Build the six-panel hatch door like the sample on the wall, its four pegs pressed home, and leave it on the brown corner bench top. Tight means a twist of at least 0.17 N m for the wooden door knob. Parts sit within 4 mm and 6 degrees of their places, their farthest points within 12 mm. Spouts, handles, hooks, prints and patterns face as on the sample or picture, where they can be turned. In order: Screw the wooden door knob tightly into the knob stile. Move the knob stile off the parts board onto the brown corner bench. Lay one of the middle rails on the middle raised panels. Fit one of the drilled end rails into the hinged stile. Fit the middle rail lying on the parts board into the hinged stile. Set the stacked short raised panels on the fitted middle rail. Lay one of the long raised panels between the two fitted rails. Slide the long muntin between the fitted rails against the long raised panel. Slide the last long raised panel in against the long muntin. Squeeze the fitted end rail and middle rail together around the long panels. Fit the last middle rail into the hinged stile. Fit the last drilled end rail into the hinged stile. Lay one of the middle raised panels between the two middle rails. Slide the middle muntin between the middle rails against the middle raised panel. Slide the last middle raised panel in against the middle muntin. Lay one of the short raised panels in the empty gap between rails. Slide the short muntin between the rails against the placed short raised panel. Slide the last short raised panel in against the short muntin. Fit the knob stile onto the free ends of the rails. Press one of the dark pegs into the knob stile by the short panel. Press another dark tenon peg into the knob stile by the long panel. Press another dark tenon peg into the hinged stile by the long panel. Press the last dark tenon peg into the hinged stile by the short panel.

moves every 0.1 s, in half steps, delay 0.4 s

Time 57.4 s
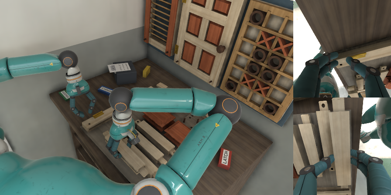C540 R488662371500600500424500435032t500475645i512525647m488525646e563607364 L443669421523594475590489543018t500518646i512483647m488483647e361620407

R602498549502558499500
R603500550502558499500
R598500547502560499500
R591500542499560498500
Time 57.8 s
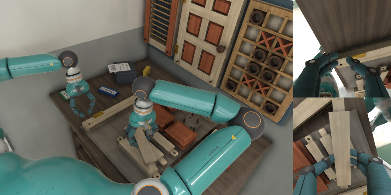C540 R505659380500600499404500471032t500475645i512525647m488525646e574608351 L443669421523594475590489543018t500518646i512483647m488483647e361620407

R582502539499554498500
R568502534502544499500
R552508526502528499500e504502489
R535518516e502500493
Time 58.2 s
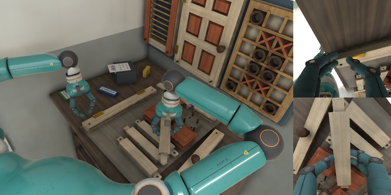C540 R528659390500600500401500517032t500475645i512525647m488525646e582611339 L443669421523594475590489543018t500518646i512483647m488483647e361620407

R517518510502502499500
R505512504
hold
hold
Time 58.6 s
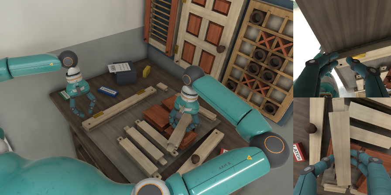C540 R544660398500600499412500548032t500475645i512525647m488525646e584613336 L443669421523594475590489543018t500518646i512483647m488483647e361620407

hold
Rt500517494i500486496m500486496
R500500500t500499500i500499500m500499500
Rt500499500i500501500m500501500
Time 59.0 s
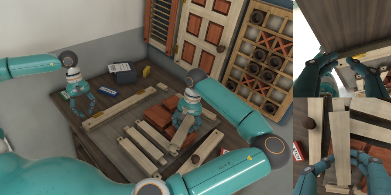C540 R546663399500600500413500549032t500475645i512525647m488525646e584613335 L443669421523594475590489543018t500518646i512483647m488483647e361620407

Rt500498500i500503500m500503500
Rt500498500i500504500m500504500
Rt500496500i500506500m500505500
Rt500495500i500504500
Rt500497500m500502500
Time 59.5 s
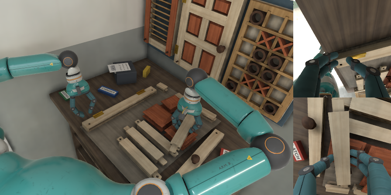C540 R546663399500600500413500549036t500473645i512526647m488526647e584613335 L443669421523594475590489543018t500518646i512483647m488483647e361620407

hold
hold
R496490498
R492470496 L500500503
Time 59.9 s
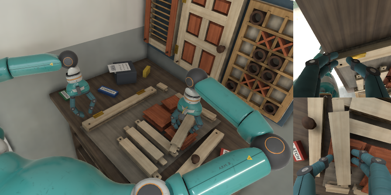C540 R546663399500600500413500549045t500469645i512531647m488531647e584613335 L443669421523594475590489543018t500518646i512483647m488483647e361620407

R476462491500490500500 L501500504
R452470486500472500500 L500500503
R434484479499456498500
R424494475498442501500
R417498472498434501500
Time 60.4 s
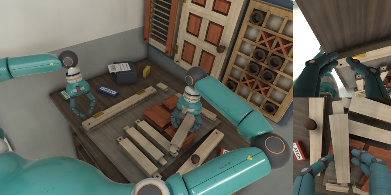C540 R545660399500600500413500549046t500468645i512531647m488531647e584612335 L443669422523594475590489543018t500518646i512483647m488483647e361620407

R407498470500432500500e476488541
R404500469500432500500e469484546
R406500468498434501500
R416504471498432501500
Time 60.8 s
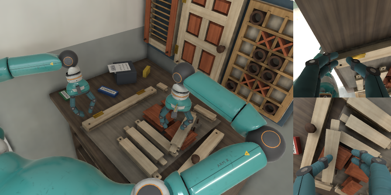C540 R532655394501600500402501520046t500468645i512531647m488531647e581611340 L442669422523594475590489543018t500518646i512483647m488483647e361620407

R432510479498430501500
R442524483498446501500
R444548482500472500500
R456556485501490502500e480512530
